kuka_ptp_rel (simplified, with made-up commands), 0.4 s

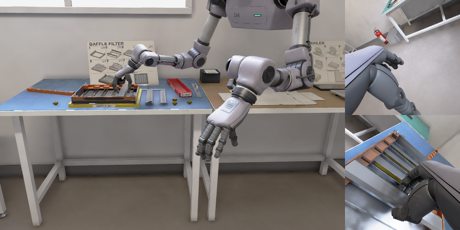R joints 4 20 95 0 -68 34, 501 -442 828, 0 -1 -100, 87 -50 0, 37, tips 15 19 124, 23 71 125, 5 72 125, -11 40 66, -27 38 59. L joints 22 22 84 23 -70 -2, 594 425 885, 0 0 -100, -100 0 0, 96, tips 15 12 123, 26 -105 124, 5 -106 125, -16 -106 122, -40 -102 103. Torso joints 480. Base. Camera 1065 931 1225, -51 -79 -34, -84 54 1

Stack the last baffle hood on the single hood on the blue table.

R: PTP_REL {A1 0.35, A2 0.52, A3 1.77, A4 0.55, A5 -2.09, A6 -0.05}
R: GRIP(20.5)
R: SET_thumb({thumb_x 0.0, thumb_y 7.0, thumb_z -1.5})
R: SET_index({index_x -1.0, index_y -3.7, index_z -1.5})
R: SET_middle({middle_x 0.0, middle_y -4.5, middle_z -1.3})
R: SET_ring({ring_x 0.2, ring_y -0.1, ring_z -4.7})
R: SET_little({little_x 0.0, little_y -0.1, little_z -4.2})
